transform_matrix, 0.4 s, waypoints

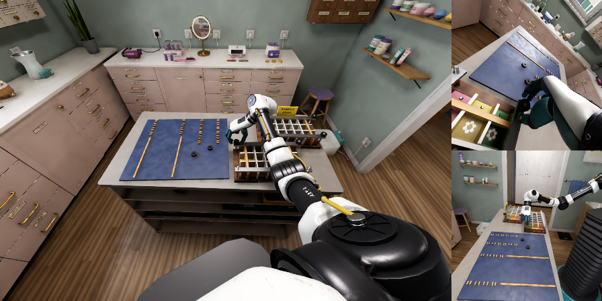R 558 -338 100, 2 2 -100, 50 86 2, 34, tips 15 22 125, 24 71 126, 6 71 125, -10 40 66, -21 39 60. Base. Head -26 48. Camera 65 -39 674, 60 -29 -75, -44 -90 0
matrix: -0.865 0.502 0.015 0.558 0.503 0.864 0.019 -0.338 -0.003 0.024 -1.000 0.100; gripper: 0.034; thumb: 0.015 0.022 0.125; index: 0.024 0.071 0.126; middle: 0.006 0.071 0.125; ring: -0.010 0.040 0.066; little: -0.021 0.039 0.060
base: 0.000 0.000 0.000
head: -0.452 0.838

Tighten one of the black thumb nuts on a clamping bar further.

matrix: -0.950 0.312 0.010 0.557 0.312 0.950 0.023 -0.338 -0.002 0.025 -1.000 0.100; middle: 0.006 0.071 0.126
